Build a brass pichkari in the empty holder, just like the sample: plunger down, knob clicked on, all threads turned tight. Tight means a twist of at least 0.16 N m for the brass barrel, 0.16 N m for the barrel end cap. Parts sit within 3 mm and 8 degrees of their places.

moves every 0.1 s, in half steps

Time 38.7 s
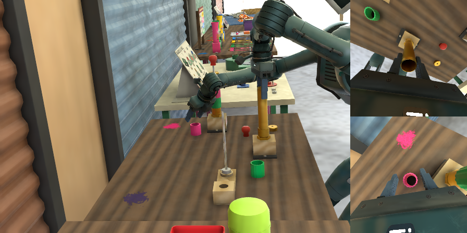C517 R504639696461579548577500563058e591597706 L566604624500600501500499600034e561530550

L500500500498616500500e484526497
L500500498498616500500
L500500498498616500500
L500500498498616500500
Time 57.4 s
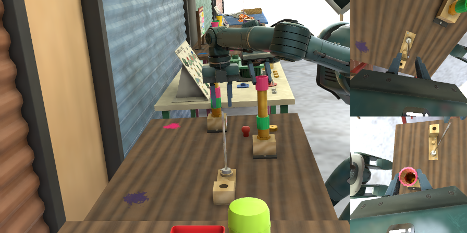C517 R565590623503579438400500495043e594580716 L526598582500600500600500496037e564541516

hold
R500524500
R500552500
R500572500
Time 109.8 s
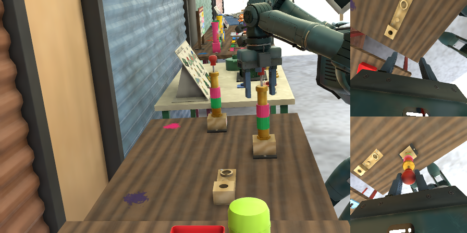C517 R565579624500600500556500583033e594524693 L549581544500600500599500517058e591546484

hold
hold
R500508500
R500516500
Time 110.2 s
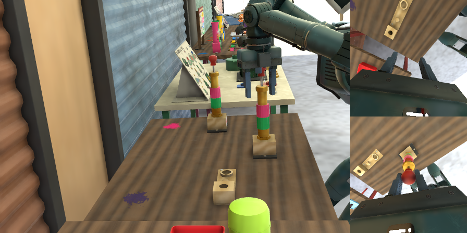C517 R565580624500600500556500583033e594524693 L549581544500600500599500517058e591546484

R500518500
R500514500
R500516500
R500522502
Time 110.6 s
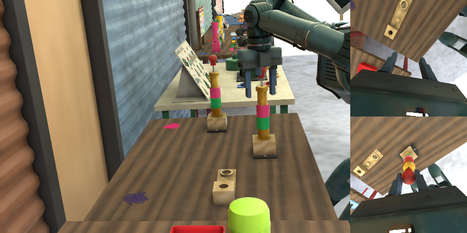C517 R565582624499600500556501583033e594524693 L549581544500600500599500517058e591546484

R500522502
hold
hold
R500510502e502498498
R500500502
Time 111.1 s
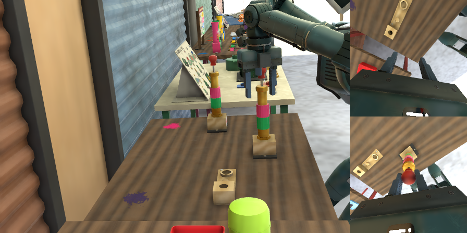C517 R565582624499600500556500583033e594524693 L549581544500600500599500517058e591546484

R500486500
R500472500
R500460500
R500456500
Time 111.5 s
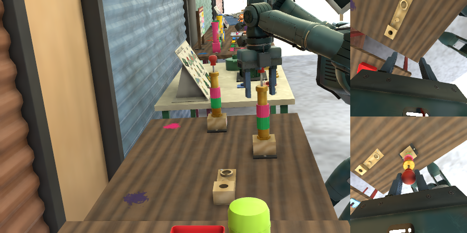C517 R565575624500600500556500583033e595522692 L549581544500600500599500517058e591546484

R500460500
R500468500
R500482500
R500492500
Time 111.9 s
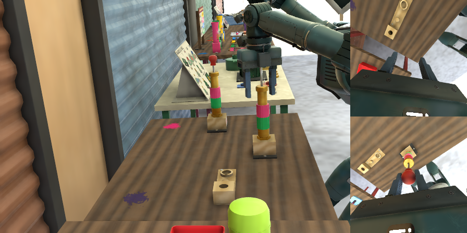C517 R565570624500600500556500583033e597520691 L549581544500600500599500517058e591546484

hold
hold
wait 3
R500520500
R500540500
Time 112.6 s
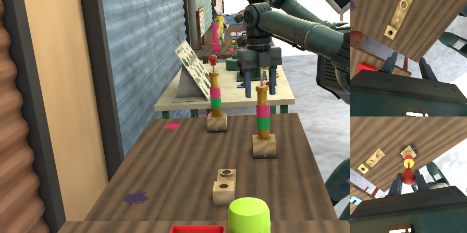C517 R565571624500600500556500583033e596521692 L549581544500600500599500517058e591546484

R500550500
R500548500
R500536500
R500522502
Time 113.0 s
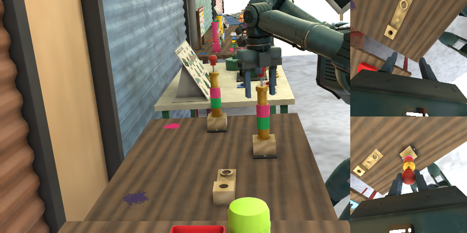C517 R564581624500600500556500583033e594524693 L549581544500600500599500517058e591546484

R500510502
hold
R500504500
hold
R500504500500500500516
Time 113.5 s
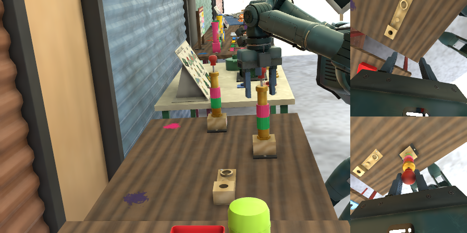C517 R565582624500600500556500583033e594524693 L549581544500600500599500517058e591546484

hold
hold
hold
hold
hold
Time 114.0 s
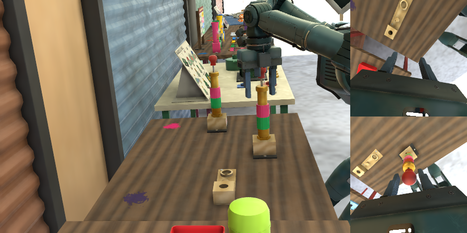C517 R565582624500600500556500583049e594524693 L549581544500600500599500517058e591546484

R500472500
R500440502
R503416510
R504410526502500500507
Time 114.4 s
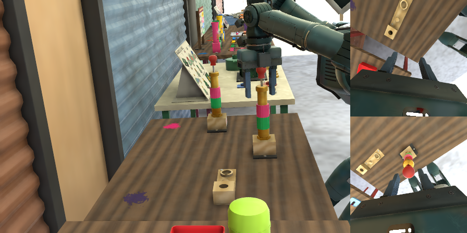C517 R565571625500600500556500583049e596521693 L549581544500600500599500517058e591546484

R510438568e543488544
R516480605500500500506e553510581
R521514621
R519530611
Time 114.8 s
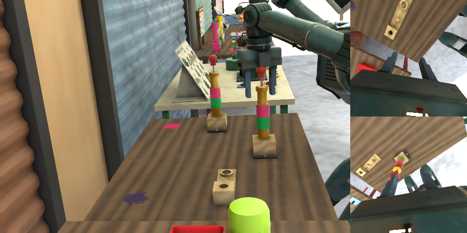C517 R568565644499600499556501583059e607523707 L549581544500600500599500517058e591546484

R513540577
R509540546
R503526520
R500510506
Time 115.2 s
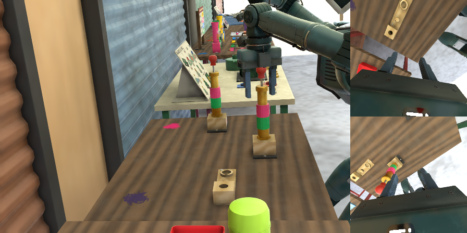C517 R570572656500600500556500583059e612530717 L549581544500600500599500517058e591546484

hold
hold
hold
hold
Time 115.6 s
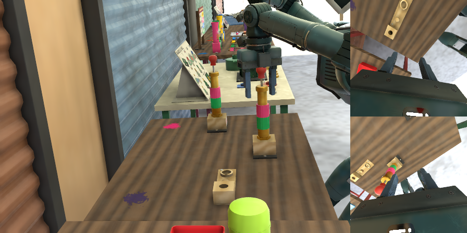C517 R570572656500600500556500583059e612530717 L549581544500600500599500517058e591546484

hold
hold
hold
hold
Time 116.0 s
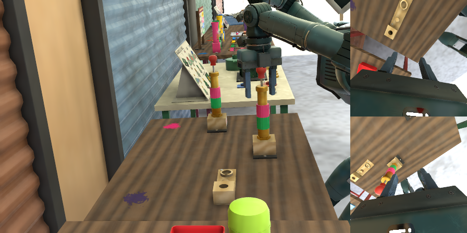C517 R570572656500600500556500583059e612530717 L549581544500600500599500517058e591546484

done
